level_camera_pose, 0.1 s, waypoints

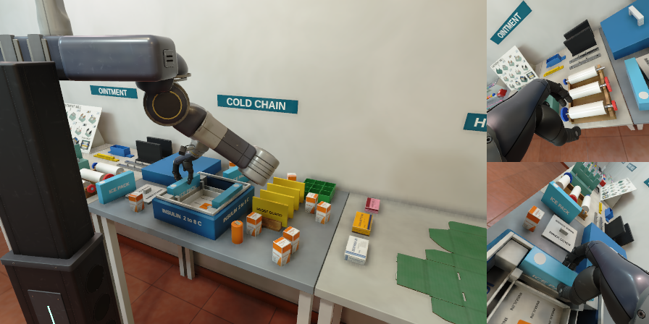R -238 479 1031, 0 100 2, -86 -1 52, 32, tips 15 24 124, 24 71 125, 7 71 125, -10 42 56, -22 42 51. L -741 337 1066, 0 100 0, -13 0 -99, 48, tips 15 -15 124, 23 -78 125, 6 -78 125, -10 -40 66, -21 -39 60. Base. Camera 589, 0 36 93, 100 0 0
R440620508500600502414499552032t500500500i500500500m500500500r500500500l500500500 L315584517500600500487500401048t500500500i500500500m500500500r500500500l500500500 B500500500

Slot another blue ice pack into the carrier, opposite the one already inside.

R441617508499600502414498552039t500495500i500504500m500504500r500499501l500499502 Lt500501500m501500500r500500501l501500500
